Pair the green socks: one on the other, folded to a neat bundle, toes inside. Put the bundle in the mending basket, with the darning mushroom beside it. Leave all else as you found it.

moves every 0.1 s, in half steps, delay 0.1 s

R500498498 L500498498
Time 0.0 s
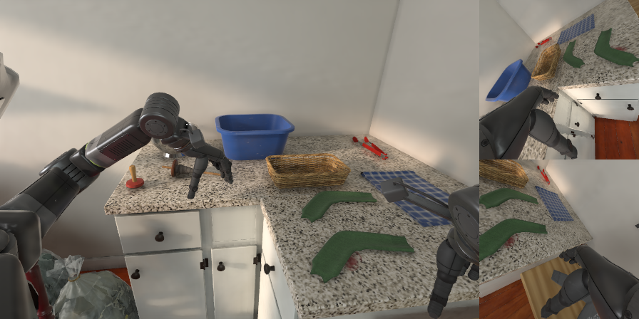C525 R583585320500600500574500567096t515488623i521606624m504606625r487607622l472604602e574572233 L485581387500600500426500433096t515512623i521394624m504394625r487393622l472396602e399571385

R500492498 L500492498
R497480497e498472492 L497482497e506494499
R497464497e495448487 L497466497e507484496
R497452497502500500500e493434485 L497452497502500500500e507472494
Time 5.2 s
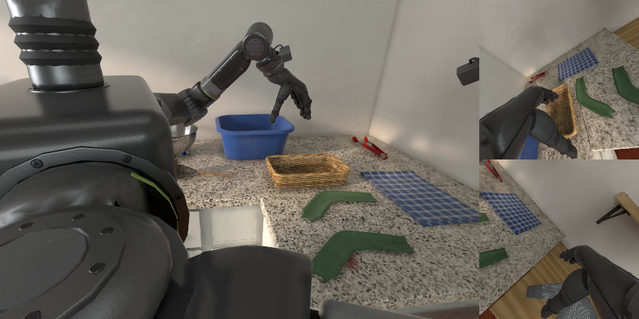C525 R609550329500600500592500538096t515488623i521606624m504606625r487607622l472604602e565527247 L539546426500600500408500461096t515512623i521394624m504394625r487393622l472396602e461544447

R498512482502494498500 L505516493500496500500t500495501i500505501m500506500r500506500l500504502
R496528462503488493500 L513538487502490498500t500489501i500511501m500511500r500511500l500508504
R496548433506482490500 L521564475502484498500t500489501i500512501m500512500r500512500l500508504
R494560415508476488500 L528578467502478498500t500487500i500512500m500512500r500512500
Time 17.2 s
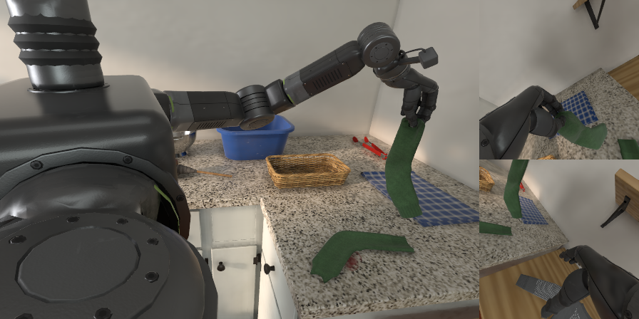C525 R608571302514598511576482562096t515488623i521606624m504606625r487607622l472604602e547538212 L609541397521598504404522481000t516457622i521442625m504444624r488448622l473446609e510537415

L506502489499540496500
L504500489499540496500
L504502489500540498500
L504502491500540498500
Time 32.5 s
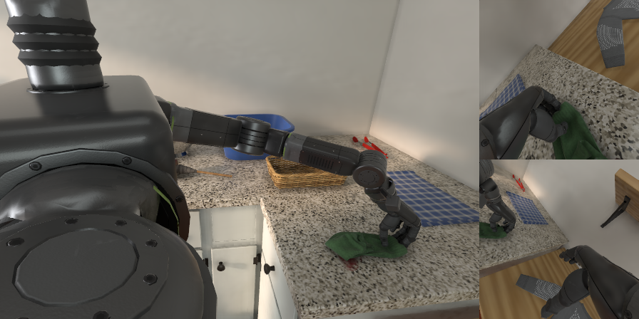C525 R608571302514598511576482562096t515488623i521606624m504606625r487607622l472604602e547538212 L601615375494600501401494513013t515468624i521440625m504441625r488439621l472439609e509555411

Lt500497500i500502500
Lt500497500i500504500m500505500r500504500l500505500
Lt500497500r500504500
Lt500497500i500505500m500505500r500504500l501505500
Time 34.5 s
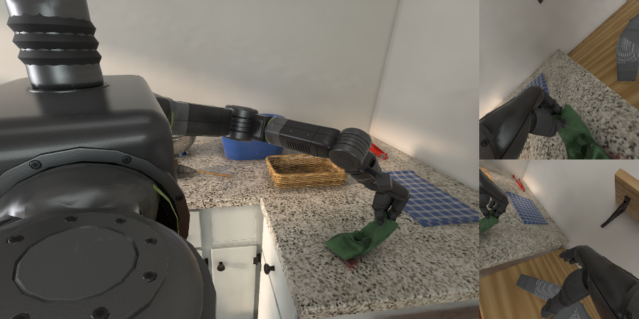C525 R608571302513598511576483562096t515488623i521606624m504606625r487607622l472604602e547538212 L589596374511599502401512487000t514463625i521448626m504451626r488453621l472451609e500550424

L443502494504470479500t503483494
L443518494506470480500
R496498501 L448528495506470482500
L456536495504472483500
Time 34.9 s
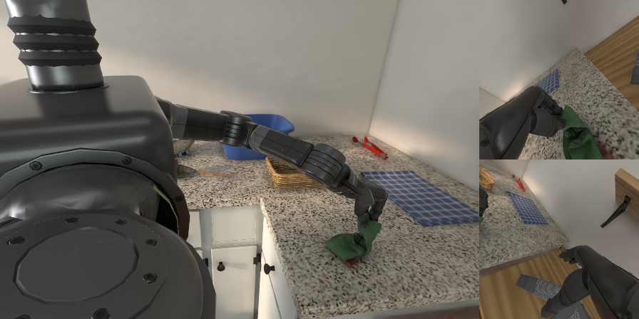C525 R608571302513598511576483562096t515488623i521606624m504606625r487607622l472604602e547538212 L579599374525596509409526468000t514463625i521448626m504451626r488453621l472451609e496557425

L462542494505476485500
L472536496504484491500t503486495i499508497m500503498r499498500l500498500
L483518498502492500500t502496497i500497500m499494499r499491501l499491501
L489502498499498504500t501508499i500487500m500488499r499479502l499481501
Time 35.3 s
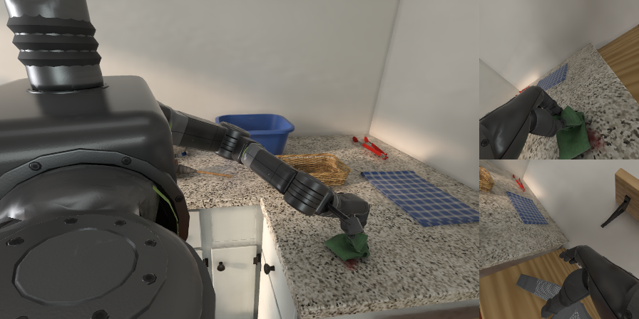C525 R608571302513598511576483562096t515488623i521606624m504606625r487607622l472604602e547538212 L574605373530594515416533458000t513463625i521449626m504450626r487451622l472449609e495564422

L491498498497500507500t502512500i500483500m500483500r500484500l500478500
L492498500497500507500t501514501i500484499m500485501r501490499l501486499
L492498500497500507500t500507501i500491499r501494499e504490501
L487498495494500511500t500502500
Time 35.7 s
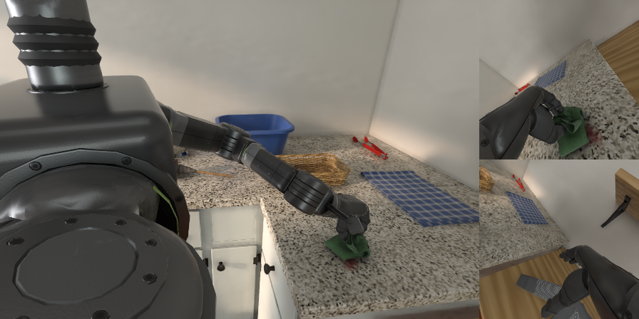C525 R608571302513598511576483562096t515488623i521606624m504606625r487607622l472604602e547538212 L572605372525596513414528457029t515475625i521431626m504432626r488433622l472429609e496563422

L479498490488500521500i500501500
L471500488486500528500i500501500
L468500486484500530500m500500499
L466502485486500530500
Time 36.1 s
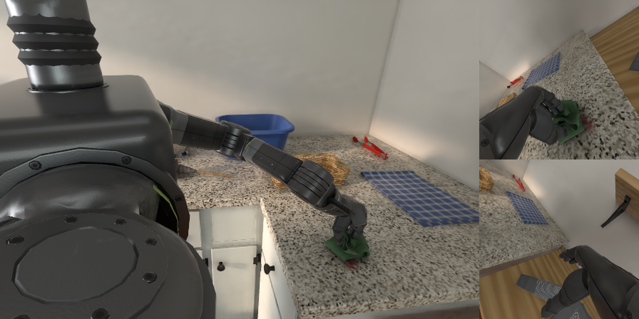C525 R608571302513598511576483562096t515488623i521606624m504606625r487607622l472604602e547538212 L567606369509600505411510455028t515475624i521432625m504431626r488431622l472429609e496562422

L464502483488500527500
L459502482489500523500e502496500
L457504481488500521500
L464502485491500516500
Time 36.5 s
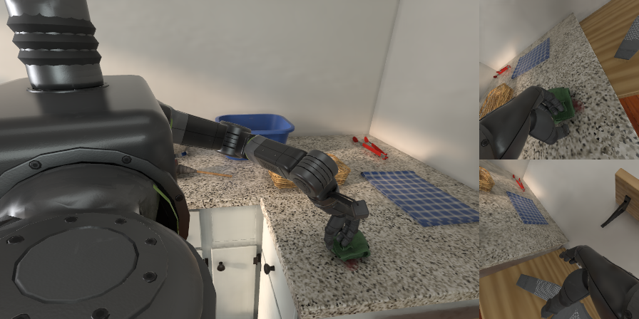C525 R608571302513598511576483562096t515488623i521606624m504606625r487607622l472604602e547538212 L559607365491600496411490455028t515475624i521432625m504431625r488431622l472429609e496561422

L480502492
hold
hold
hold
hold
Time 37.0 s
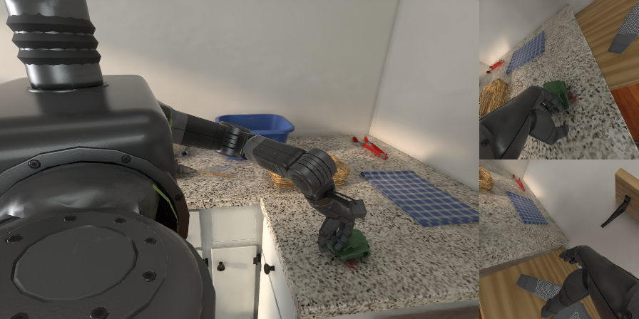C525 R608571302513598511576483562096t515488623i521606624m504606625r487607622l472604602e547538212 L556607364488599494411486456028t515475624i521432625m504431625r488431622l472429609e496562422

L503478503500508500500
L508458507500518498500t500503500i500497500m500497500r500497500l500497500
L512442510500528498500t500509500i500491500m500492500r500491500l500491500
L513444512500534498500t500514500i500486500m500486500r500487500l500486500
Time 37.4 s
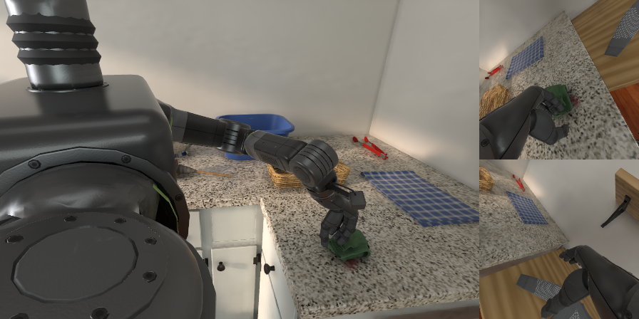C525 R608571302513598511576483562096t515488623i521606624m504606625r487607622l472604602e547538212 L558601365488599495407487466034t515478624i521429625m504429625r488428622l472426609e496558424

L512458510499538496500t500517500i500483500m500483500r500486500l500484499
L510474510499540496500t500518500i500482500m500482500r500483500l500485498
L508488508499538496500t500518500i500482500m500482500r500483500l500486496
L508490507497538497500t500518499i500483499m500482500r500482500l500487494e484486520
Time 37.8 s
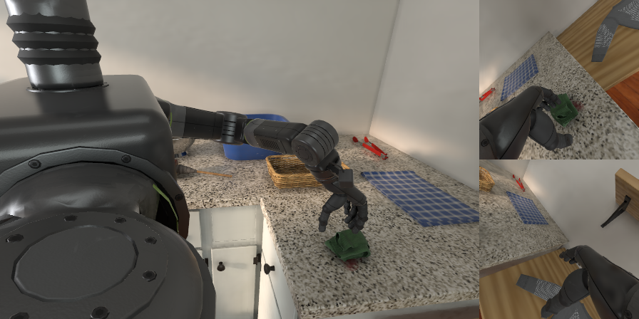C525 R608571302513598511576483562096t515488623i521606624m504606625r487607622l472604602e547538212 L561595367489599499401489492077t515499625i521407626m504407625r488408622l472406607e494554428

L506494507497538497500t500514498i500488498m500487500r500489499l500490495
L506494507497540497500r500491499
L506496507497538497500t500503499
L508494508497538495500r500497500
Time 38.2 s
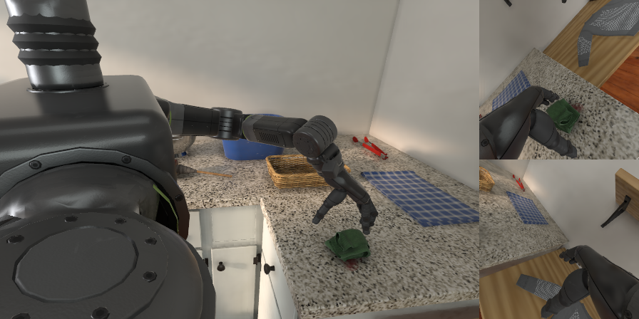C525 R608571302513598511576483562096t515488623i521606624m504606625r487607622l472604602e547538212 L563594368491600500402491520096t515512623i521398625m504394625r488394621l472396603e491552432

L508496508499538496500
L508498508499540496500
L510498508497540497500
L510496508497538497500
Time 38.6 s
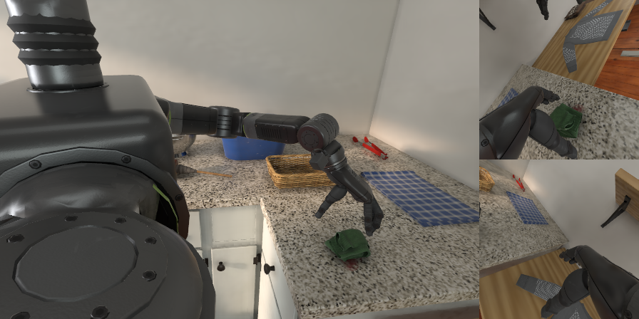C525 R608571302513598511576483562096t515488623i521606624m504606625r487607622l472604602e547538212 L565594369493600501411494546096t515512623i521399626m504394625r488393621l472396602e489552433

L510496508497538497500
L508498508499540496500
L508498510499540496500
L508498508499538496500
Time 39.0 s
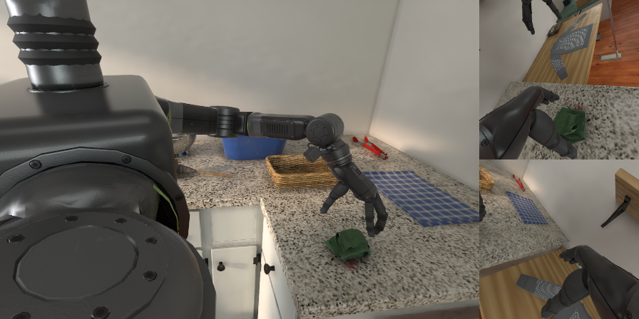C525 R608571302513598511576483562096t515488623i521606624m504606625r487607622l472604602e547538212 L568593371496600501427496568096t515512623i521399626m504394625r488393621l472396602e490552432

L510498508497538497500e512498491
L510498508497540497500e516498488
L510498510499540496500
L508498508499538496500
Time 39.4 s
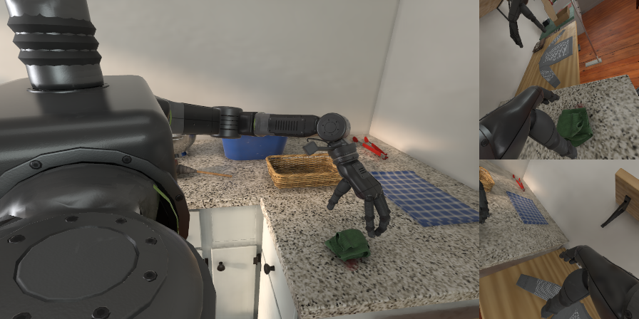C525 R608571302513598511576483562096t515488623i521606624m504606625r487607622l472604602e547538212 L570593373498600501449499586096t515512623i521399626m504394625r488393621l472396602e493552430

L508498507497532497500
L505498505498524498500
L501498504500512498500
hold
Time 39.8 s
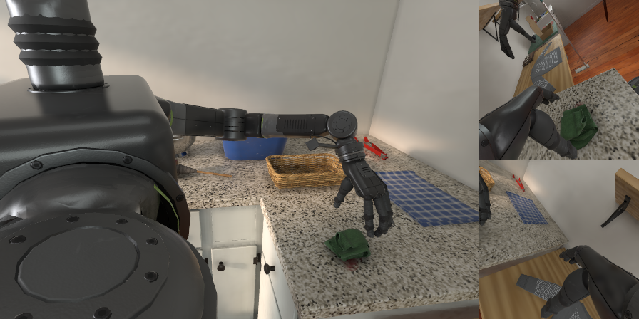C525 R608571302513598511576483562096t515488623i521606624m504606625r487607622l472604602e547538212 L572593373500600500464500593096t515512623i521399626m504394625r488393621l472396602e496552427

hold
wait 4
L498500502
hold
L496498501
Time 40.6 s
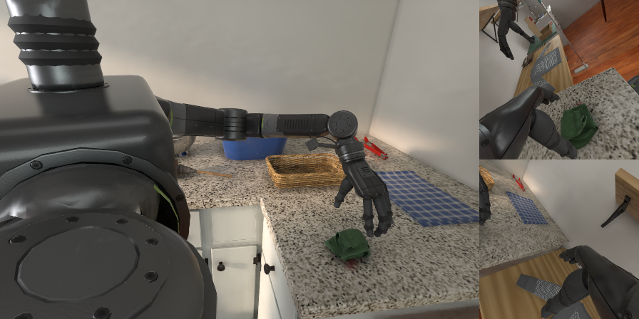C525 R608571302513598511576483562096t515488623i521606624m504606625r487607622l472604602e547538212 L572594374500600500464500593096t515512623i521399626m504394625r488393621l472396602e496552427

hold
hold
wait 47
L494528499500504500500
L489556498500508500500
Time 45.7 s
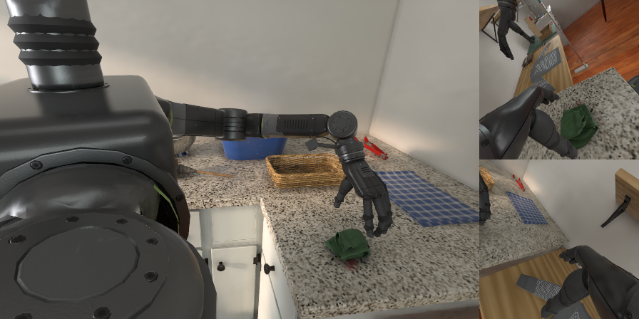C525 R608571302513598511576483562096t515488623i521606624m504606625r487607622l472604602e547538212 L572594374500600500464500593096t515512623i521398625m504394625r488393621l472396602e495553427

L489566498
L494554499500504500500
L496548499
L496544501e499514494
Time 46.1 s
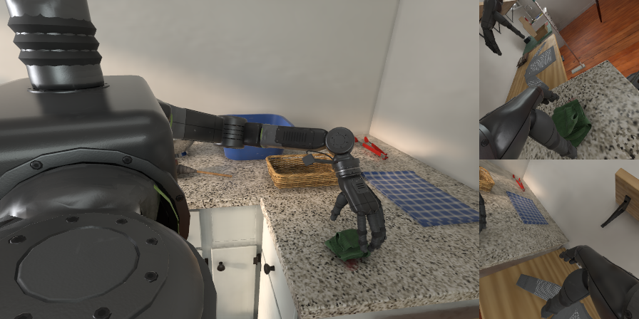C525 R608571302513598511576483562096t515488623i521606624m504606625r487607622l472604602e547538212 L571606373500600500469500595096t515512623i521398625m504394625r488393621l472396602e495559425

L497542503
L497538503
L496526501
hold
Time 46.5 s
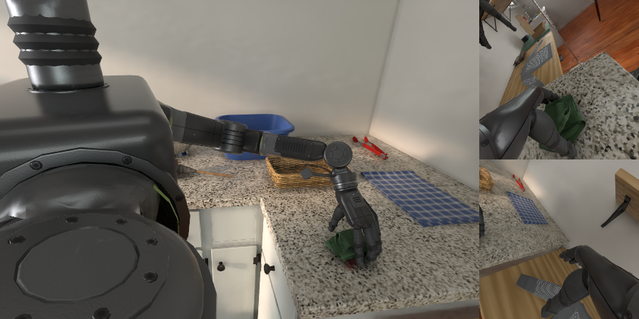C525 R608571302513598511576483562096t515488623i521606624m504606625r487607622l472604602e547538212 L570615373500600500468500595096t515512623i521398625m504394625r488393621l472396602e494562424

hold
Lt500492501i500501500m500503500r500503500l500502501
Lt500486501i500507500m500509500r500509500l500506503
Lt500484501i500509500m500513500r500512500l500508504
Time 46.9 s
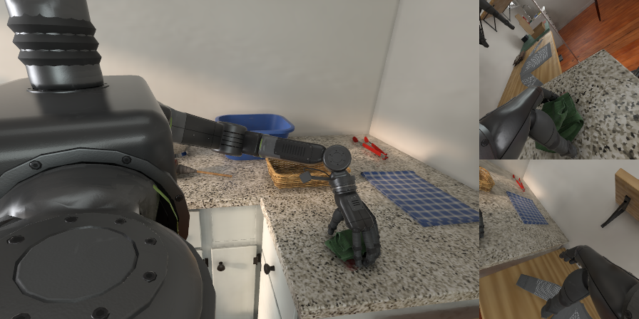C525 R608571302513598511576483562096t515488623i521606624m504606625r487607622l472604602e547538212 L571616373500600500468500595092t515505624i521401626m504396625r488397622l472398604e494562424

Lt500486500i500507499m500513500r500512500
Lt500486500i500509499m500513500r500512500l500505502
Lt500487501i500511500m500513501r500512500l501507503
Lt500487500i500512500m500512500r500512500l501511503
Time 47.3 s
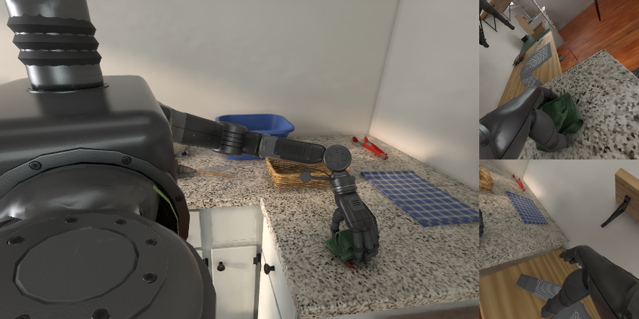C525 R608571302513598511576483562096t515488623i521606624m504606625r487607622l472604602e547538212 L571615373500600500469500595061t515488624i521413625m504411625r488413622l472406607e494562424

Lt500489500i500512500m500512500r500512500l500515502
Lt500491500i500512500m500512500r500512500l500513500
Lt500491500i500512500m500512500r500512500l500510499
Lt500491500i500511500m500512500r500510500l500510500
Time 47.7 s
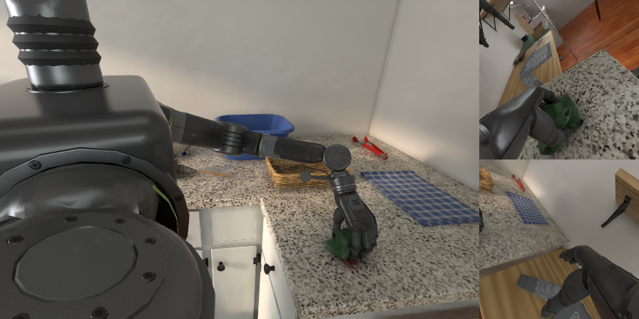C525 R608571302513598511576483562096t515488623i521606624m504606625r487607622l472604602e547538212 L570615373500600500468500595039t515480625i521427626m504426625r488427622l473423609e494562424

Lt500497499i500502500m500501500r500505500l500507500
Lt501491498i500504499m500501500r500505500l500508500
Lt501486497i500506498m500502499r500504500l500506500
Lr500504500
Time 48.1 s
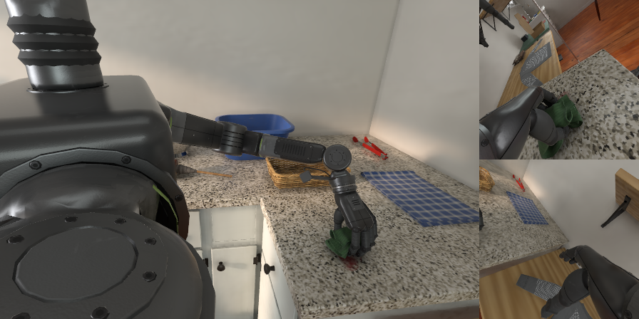C525 R608571302513598511576483562096t515488623i521606624m504606625r487607622l472604602e547538212 L571615373500600500468500595025t515472623i521434625m504430625r488434622l472433609e494562424

L498500500
Lt500495499i500503500m500502500r500502500l500502500
Li500503500m500502500r500502500
Lm500502500r500502500l500502500
Lt501497499i500504499m500502500r500502500l500502500
Lt500498500i500503500r500502500l500502500
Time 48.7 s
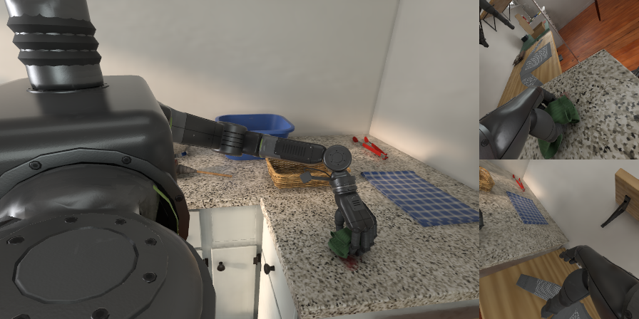C525 R608571302513598511576483562096t515488623i521606624m504606625r487607622l472604602e547538212 L571616373500600500468500595014t515465622i521438624m504435624r488438622l472437609e494562424

L498488502t500501500i500501500r500502500
L498470500t500503501l500501500
L498444500r500502500l500502500
L496418501t500502501m500500501
L497404503
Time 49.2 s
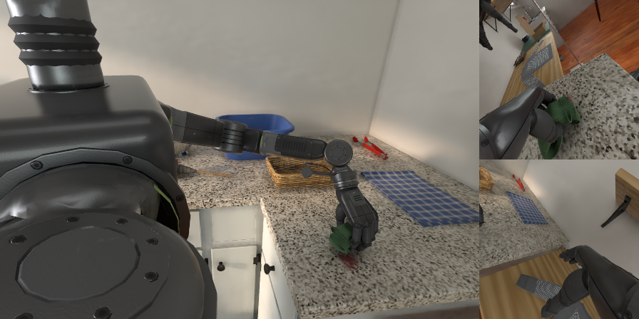C525 R608571302513598511576483562096t515488623i521606624m504606625r487607622l472604602e547538212 L571608373500600500468500595017t515468623i521438625m504436624r488440622l472439609e495558426

L498400500e509452512
L498410500i500500501e510456508
L498430500e509464504
L496456501
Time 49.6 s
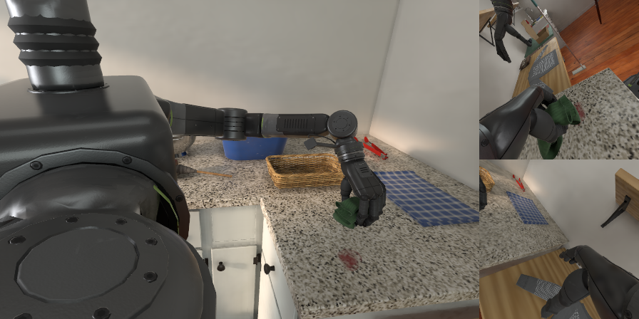C525 R608571302513598511576483562096t515488623i521606624m504606625r487607622l472604602e547538212 L571588373500600500468500595018t515470624i521437625m504436625r488441622l472439609e496550428

L496478501r500501500l500501500
Lm500501500
hold
hold
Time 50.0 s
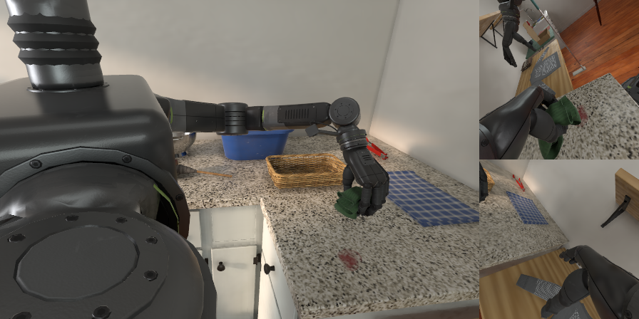C525 R608571302513598511576483562096t515488623i521606624m504606625r487607622l472604602e547538212 L570586373500600500468500595018t515470624i521438626m504436625r488442622l472440609e496548428

L500498520500492500500i500501500r500501500
L502498545500484500500
L504498573500472500500
L504498591500464500500
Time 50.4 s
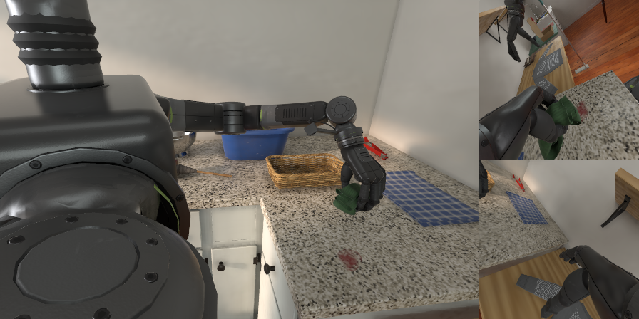C525 R608571302513598511576483562096t515488623i521606624m504606625r487607622l472604602e547538212 L571586381500600500459500591018t515470624i521438626m504436625r488442622l472440609e493548431

L506498603500460498500
L506500601500460498500
L506498601500460500500e465488526
L506498601500460500500
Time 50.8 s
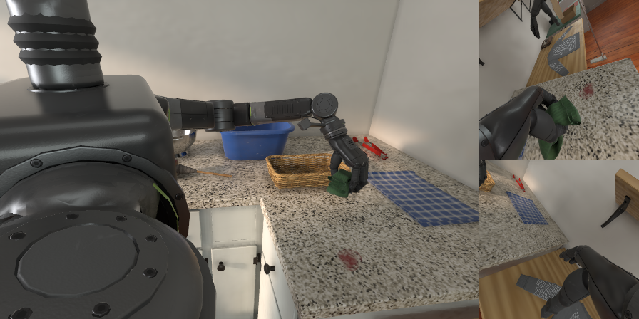C525 R608571302513598511576483562096t515488623i521606624m504606625r487607622l472604602e547538212 L573586401500600500435500576018t515470624i521438626m504436625r488442622l472440609e485547437

L508496601502460500500
L506498601502460500500
L506498601500460500500
L506498603500460500500
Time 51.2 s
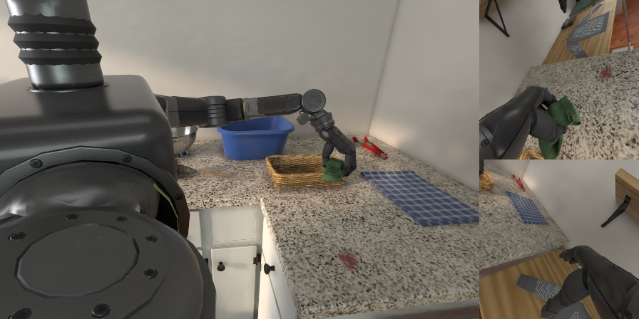C525 R608571302513598511576483562096t515488623i521606624m504606625r487607622l472604602e547538212 L575586422500600500416500554018t515470624i521438626m504436625r488442622l472440609e479546440

L508498601502460500500
L507498599502460498500
L507498597502458500500e497484505
L507500595500460500500
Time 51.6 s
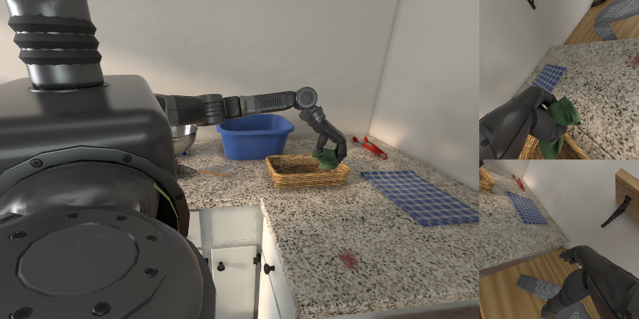C525 R608571302513598511576483562096t515488623i521606624m504606625r487607622l472604602e547538212 L577586443500600500404500528018t515470624i521438626m504436625r488442622l472440609e478544442

L506502591502460500500
L505508587502460500500
L504518575502464500500
L504530563500468498500
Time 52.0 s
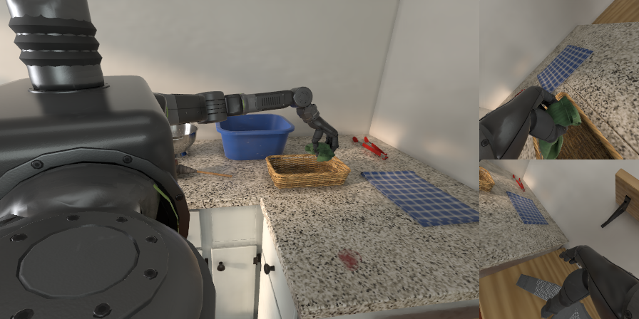C525 R608571302513598511576483562096t515488623i521606624m504606625r487607622l472604602e547538212 L578588461500600500400500501018t515470624i521438626m504436625r488442622l472440609e480543441

L502546545502474500500
L502558528502482500500
L501566512
L499566504
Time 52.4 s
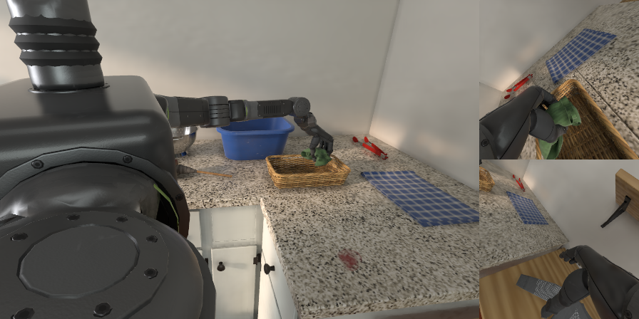C525 R608571302513598511576483562096t515488623i521606624m504606625r487607622l472604602e547538212 L579600468500600500401500487018t515470624i521438626m504436625r488442622l472440609e482547438

L498562500
L498556498
L498540498
L498528498
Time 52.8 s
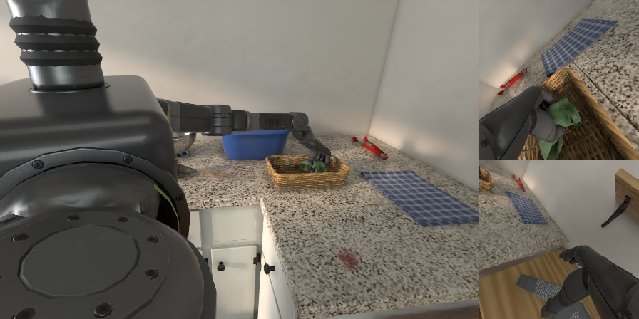C525 R608571302513598511576483562096t515488623i521606624m504606625r487607622l472604602e547538212 L579611468500600500401500488018t515470624i521438626m504437625r488442622l472440609e484553436

L498512500t500507501i501492501m500492501r499491501l499492502
Lt500522502i501477502m500477502r499476502l497478502
Lt500531501i500472501m500472501r500463500l500467498
Lt500527499i500470498l501476497
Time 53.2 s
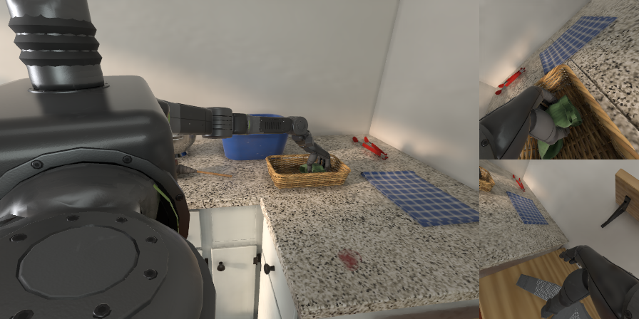C525 R608571302514598511576483562096t515488623i521606624m504606625r487607622l472604602e547538212 L579613468500600500401500488055t515488626i521420628m504417627r487421624l469419611e484553435

Li499478496m500486498l502486496
Li500491498m500489498r500494498l502492497
Li500499500m500491498r500497499
Lm500495499
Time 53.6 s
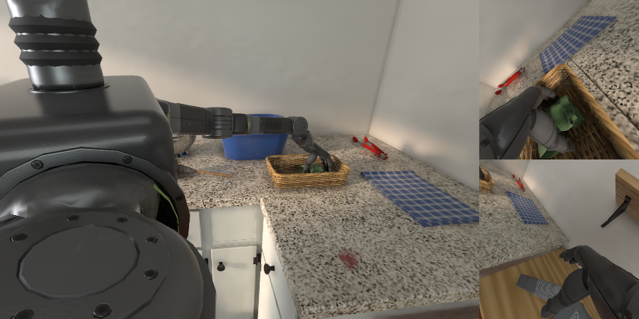C525 R608571302513598511576483562096t515488623i521606624m504606625r487607622l472604602e547538212 L579613468500600500401500488088t515504624i521402625m504400625r487403622l473404607e485554435

Lm500501500
Li500501500
hold
Lm500502500
hold
L497496497
